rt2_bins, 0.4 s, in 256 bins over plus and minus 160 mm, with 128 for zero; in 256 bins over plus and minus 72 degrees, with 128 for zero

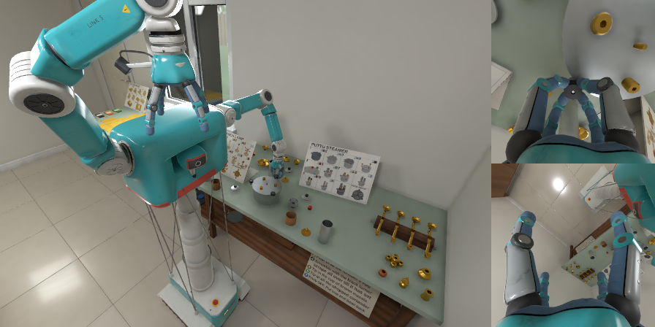R 365 -209 787, 0 0 -100, 0 100 0, 126, tips 0 -73 123, 72 0 123, 0 72 123, -72 0 123. L 194 555 110, 1 1 -100, 3 -100 0, 20, tips 0 17 123, 17 0 122, 0 -17 123, -17 0 122. Base. Camera 753 -483 970, -51 66 -55, 79 61 0

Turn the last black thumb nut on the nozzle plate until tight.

0 128 128 128 128 128 128 0 128 128 128 128 128 128 128 128 128 128 128 128 128 127 128 129 129 40 245 128 128 128 128 128 128 128 128 128 128 128 128 128 128 128
